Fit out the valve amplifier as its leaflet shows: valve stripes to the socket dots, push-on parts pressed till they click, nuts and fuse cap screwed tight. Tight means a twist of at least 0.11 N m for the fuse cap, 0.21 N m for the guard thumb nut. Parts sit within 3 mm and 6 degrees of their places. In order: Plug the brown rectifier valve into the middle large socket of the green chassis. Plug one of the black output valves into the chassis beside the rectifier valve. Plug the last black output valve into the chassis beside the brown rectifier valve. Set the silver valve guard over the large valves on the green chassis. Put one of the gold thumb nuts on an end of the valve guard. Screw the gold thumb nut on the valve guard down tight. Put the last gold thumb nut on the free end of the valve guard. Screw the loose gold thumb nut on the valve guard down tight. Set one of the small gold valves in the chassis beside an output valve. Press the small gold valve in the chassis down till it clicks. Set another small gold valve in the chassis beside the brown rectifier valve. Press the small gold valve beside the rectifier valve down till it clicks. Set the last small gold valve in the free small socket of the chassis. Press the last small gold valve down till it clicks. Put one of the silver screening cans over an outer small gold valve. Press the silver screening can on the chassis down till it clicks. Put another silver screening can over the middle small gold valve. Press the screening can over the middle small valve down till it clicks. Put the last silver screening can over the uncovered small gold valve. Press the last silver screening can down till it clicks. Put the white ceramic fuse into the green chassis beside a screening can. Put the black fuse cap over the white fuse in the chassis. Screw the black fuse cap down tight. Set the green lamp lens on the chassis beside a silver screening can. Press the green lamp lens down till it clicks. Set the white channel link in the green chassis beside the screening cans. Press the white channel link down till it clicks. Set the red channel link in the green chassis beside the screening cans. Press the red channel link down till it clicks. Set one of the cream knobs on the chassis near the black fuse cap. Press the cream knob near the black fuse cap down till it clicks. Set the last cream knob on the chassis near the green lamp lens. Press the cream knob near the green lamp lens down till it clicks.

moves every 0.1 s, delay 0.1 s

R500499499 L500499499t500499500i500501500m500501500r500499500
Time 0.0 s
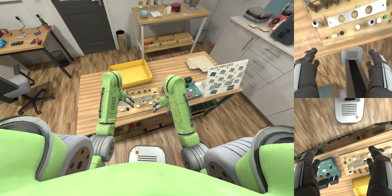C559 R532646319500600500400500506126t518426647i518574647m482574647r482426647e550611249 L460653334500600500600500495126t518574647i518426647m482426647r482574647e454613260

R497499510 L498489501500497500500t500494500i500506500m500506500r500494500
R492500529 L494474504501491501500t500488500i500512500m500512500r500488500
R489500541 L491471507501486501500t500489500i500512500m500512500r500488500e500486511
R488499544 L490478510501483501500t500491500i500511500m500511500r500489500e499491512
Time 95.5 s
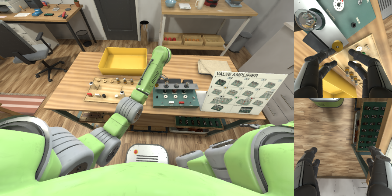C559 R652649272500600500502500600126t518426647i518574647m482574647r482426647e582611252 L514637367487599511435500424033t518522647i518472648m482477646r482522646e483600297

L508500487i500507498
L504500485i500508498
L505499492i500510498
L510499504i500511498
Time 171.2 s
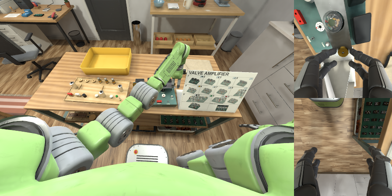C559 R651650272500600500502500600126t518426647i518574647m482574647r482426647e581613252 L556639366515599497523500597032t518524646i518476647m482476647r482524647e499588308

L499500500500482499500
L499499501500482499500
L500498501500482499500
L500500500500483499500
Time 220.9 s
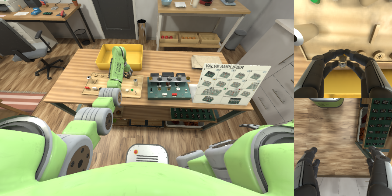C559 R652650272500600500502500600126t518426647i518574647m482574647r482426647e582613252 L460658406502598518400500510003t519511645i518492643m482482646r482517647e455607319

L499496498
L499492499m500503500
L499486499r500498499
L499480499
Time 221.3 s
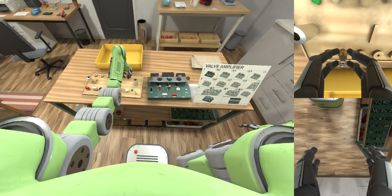C559 R652650272500600500502500600126t518426647i518574647m482574647r482426647e582613252 L460656406502598518400500510018t519517646i518483646m482482647r482518647e455607319

L499477498m500503499r500497499
L499480499
Lm500504498
L500497499r500496499
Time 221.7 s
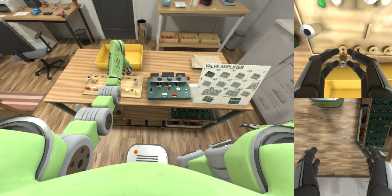C559 R652650272500600500502500600126t518426647i518574647m482574647r482426647e582613252 L460648406502598518400500510018t519517646i518483646m482482647r482518647e455605320

hold
hold
L502481498r500495498
L506462496
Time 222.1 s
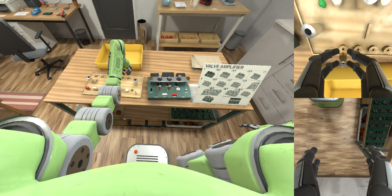C559 R652650272500600500502500600126t518426647i518574647m482574647r482426647e582613252 L460647406502598517400500510018t519517646i518483646m482483647r482518647e455604320

L513455493m500504499
L521457490
L529459488499499500500
L536464485r500495498
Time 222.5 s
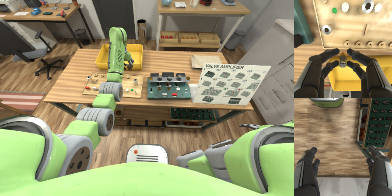C559 R652650272500600500502500600126t518426647i518574647m482574647r482426647e582613252 L467629403502598518400500510018t519517646i518483646m482482647r482518647e458599321

L541470483499499500500m500505498
L545474481r500495499
L547479480500499500500m500506498r500495499
L548484479500498500500
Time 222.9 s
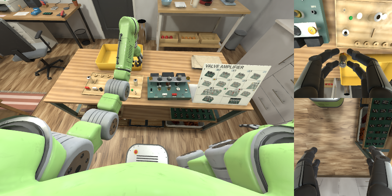C559 R652650272500600500502500600126t518426647i518574647m482574647r482426647e582613252 L485616396501598518400500508018t519517646i518483646m482482647r482518647e467594320

L549488479
L549491479499499499500
L549495479499499499500r500494498
L549498479m500506498
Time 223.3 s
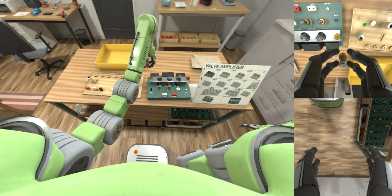C559 R652650272500600500502500600126t518426647i518574647m482574647r482426647e582613252 L507612387501598518400500506018t519517646i518483646m482482647r482518647e479590316

L549501479500499500500
L549503479
L549505479500499499500m500507498r500493498
L548508479500499499500
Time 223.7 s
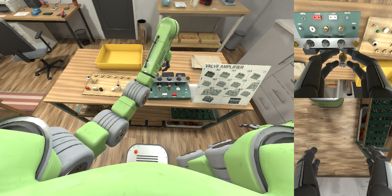C559 R652650272500600500502500600126t518426647i518574647m482574647r482426647e581613252 L529613378500598517400499504018t519517646i518483646m482482647r482517647e490590311

L547513480500499499500
L545516480500499499500
L544521481500499499500
L541526482501499499500
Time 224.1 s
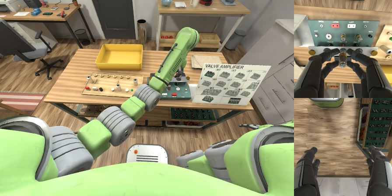C559 R651650272500600500502500600126t518426647i518574647m482574647r482426647e581613252 L549620370500599517400500502018t519517646i518483646m482483647r482517647e502591307

L534531484501499499500
L526534488
L517537492m500508498r500493498
L509535495
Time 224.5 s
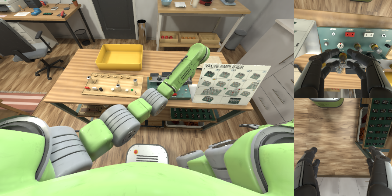C559 R651650272500600500502500600126t518426647i518574647m482574647r482426647e581613252 L563634364500599517400499501018t519517646i518483646m482483647r482517647e508593303

L502522498
Lr500492498
L498500499
hold
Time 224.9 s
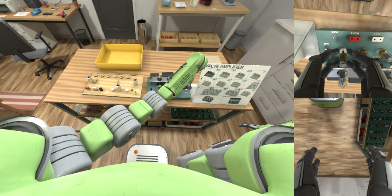C559 R651650272500600500502500600126t518426647i518574647m482574647r482426647e581613252 L565642363500598517400500501018t519517646i518483646m482483647r482518647e509595301

hold
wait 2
L498498499
hold
L498499499m500508497r500491497
